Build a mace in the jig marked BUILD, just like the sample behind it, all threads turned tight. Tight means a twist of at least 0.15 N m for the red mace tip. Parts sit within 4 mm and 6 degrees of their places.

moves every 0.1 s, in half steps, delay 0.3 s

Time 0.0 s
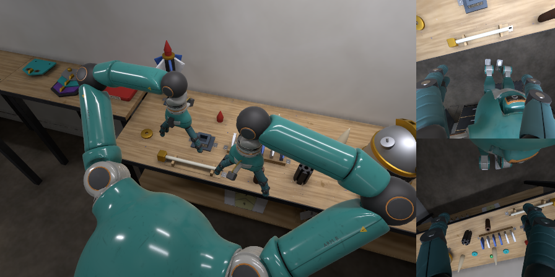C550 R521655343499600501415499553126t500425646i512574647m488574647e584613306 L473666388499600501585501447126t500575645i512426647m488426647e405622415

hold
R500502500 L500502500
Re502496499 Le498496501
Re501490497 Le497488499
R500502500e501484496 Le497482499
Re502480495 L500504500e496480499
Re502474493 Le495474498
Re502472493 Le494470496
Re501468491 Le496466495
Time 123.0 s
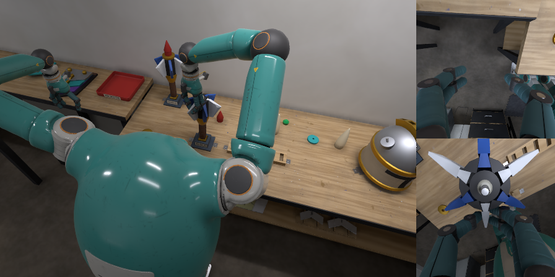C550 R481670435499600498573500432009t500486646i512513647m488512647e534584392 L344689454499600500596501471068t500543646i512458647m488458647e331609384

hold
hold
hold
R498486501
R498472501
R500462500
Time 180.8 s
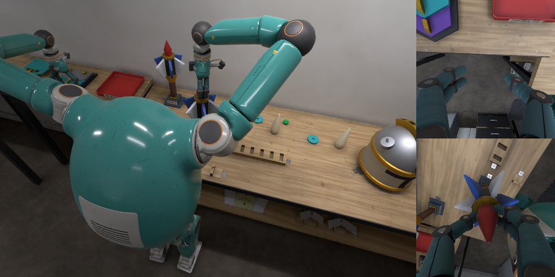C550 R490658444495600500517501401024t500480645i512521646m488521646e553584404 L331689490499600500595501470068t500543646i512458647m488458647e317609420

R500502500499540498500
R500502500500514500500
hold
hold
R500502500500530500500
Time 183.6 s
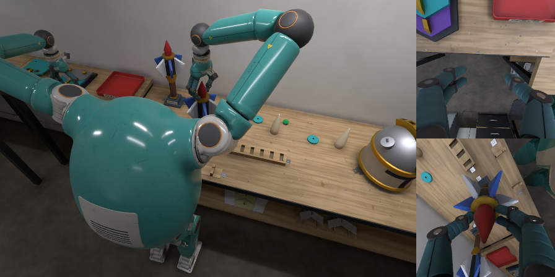C550 R490658444497600504425500434037t500473645i512526646m488527646e549576400 L331689490499600500595501470068t500543646i512458647m488458647e317609420

Rt500499500i500499500m500496500
Rt500499500i500501500m500499500
Rt500511496i500493498m500493498
Rt500523491i500485495m500486495
Rt500523491i500484495m500485495
R500500500t500519492i500485495
Rt500518493i500484495
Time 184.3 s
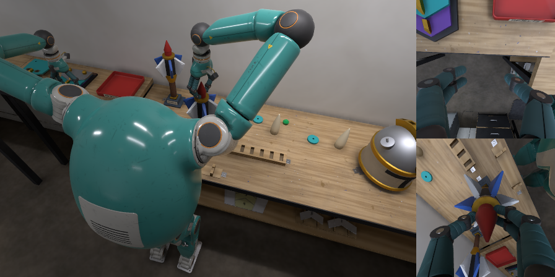C550 R490657444497600504425500434026t500478645i512522646m488521646e549576400 L331689490499600500595501470068t500543646i512458647m488458647e317609420

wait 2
R500500500500508500500
R500502500500516500500
R500502500500520500500
R500502500500520500500t500520492i500484495m500484495
R500502500500520500500t500523490i500482493m500482493
R499502498499520498500t500525488i500480492m500480492
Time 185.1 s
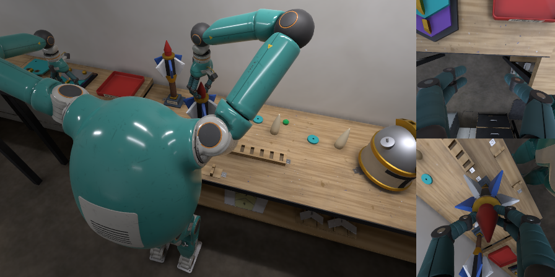C550 R490657444497600504421500438025t500479645i512521646m488521646e549575400 L331689490499600500595501470068t500543646i512458647m488458647e317609420

Rt500526488m500479492
R500502500502506499500
hold
R500502500500502500500
hold
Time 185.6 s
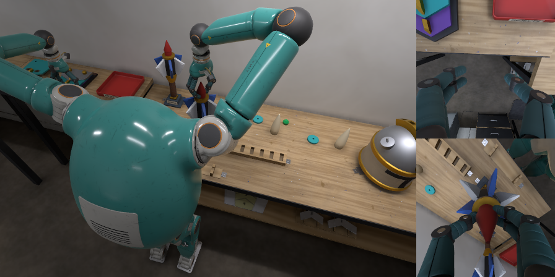C550 R490658444498600504413500451023t500480645i512520645m488520646e547574400 L331689490499600500595501470068t500543646i512458647m488458647e317609420

hold
R500502500500510500500
R502502499500518500500
R500502500500522500500
R500502500500524500500e488488496
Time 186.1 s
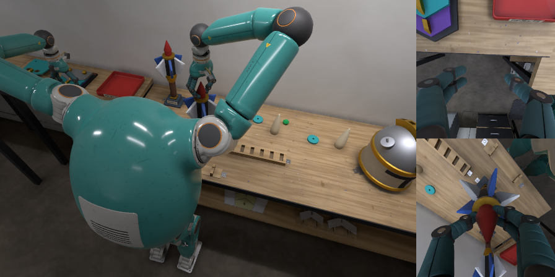C550 R490658444498600504413500451023t500480645i512520645m488520646e547574400 L331689490499600500595501470068t500543646i512458647m488458647e317609420

R500500500501524497500
R500500500501522497500i500483494
R500500500500514500500
hold
hold
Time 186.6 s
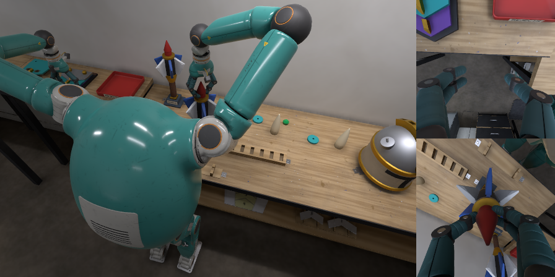C550 R491658444499600505406500467022t500480645i512518645m488521646e545572399 L331689490499600500595501470068t500543646i512458647m488458647e317609420

Rt500514495i500492498m500488497
Rt500499500i500499500m500499500
Rt500499500i500501500m500501500
Rt500498500i500503500m500502500
Rt500498500i500504500m500503500
Rt500492500i500509501m500508500
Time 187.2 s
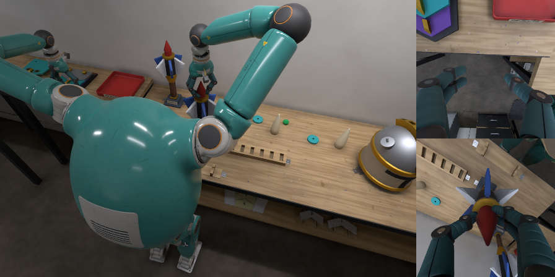C550 R490658444499600505404500472024t500479645i512518645m488522646e545572399 L331689490499600500595501470068t500543646i512458647m488458647e317609420

Rt500491500i500510501m500508500
Rt500494500m500505500
hold
hold
R500492500t500492500i500509500m500508500
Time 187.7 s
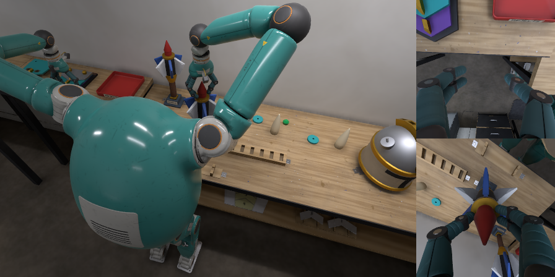C550 R491658444499600505404500473040t500471645i512526646m488529647e545572399 L331689490499600500595501470068t500543646i512458647m488458647e317609420

R500478500t500488500i500513500m500512500
R500462500t500489500
R501450502
R499438503
R498430505
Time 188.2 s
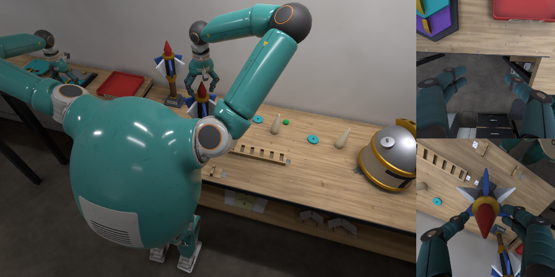C550 R491655444499600505404500473062t500460645i512539646m488539647e545571398 L331689490499600500595501470068t500543646i512458647m488458647e317609420

R496430512
R495436523
R492452526
R493468524
R495480517
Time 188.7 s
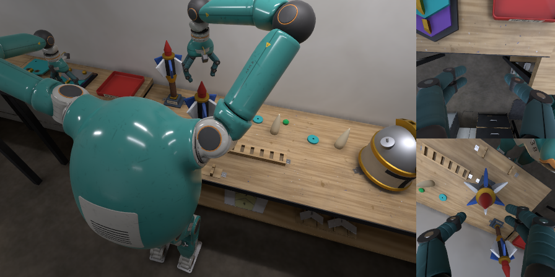C550 R490637445499600505404500473069t500456645i512543646m488543647e545568393 L331689490499600500595501470068t500543646i512458647m488458647e317609420

R498488507
hold
hold
hold
hold
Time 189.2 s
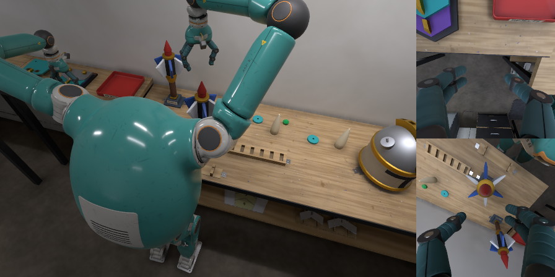C550 R489630450499600505404500473070t500456645i512543646m488543647e542567395 L331689490499600500595501470068t500543646i512458647m488458647e317609420

hold
hold
hold
hold
hold
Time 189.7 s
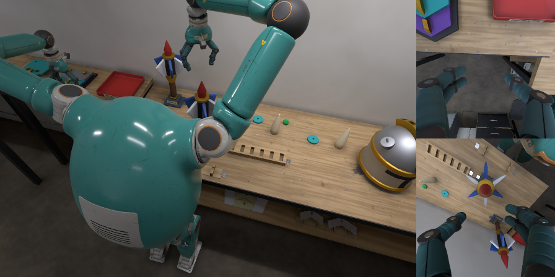C550 R489630450499600505404500473070t500456645i512543646m488543647e542567395 L331689490499600500595501470068t500543646i512458647m488458647e317609420

hold
hold
hold
hold
hold
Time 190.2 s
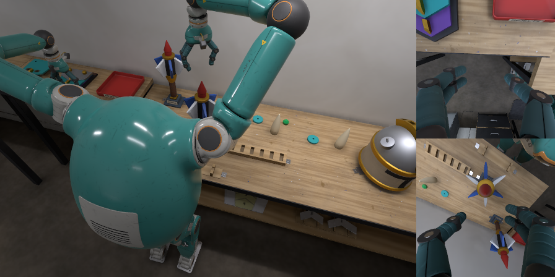C550 R489630450499600505404500473070t500456645i512543646m488543647e542567395 L331689490499600500595501470068t500543646i512458647m488458647e317609420

done
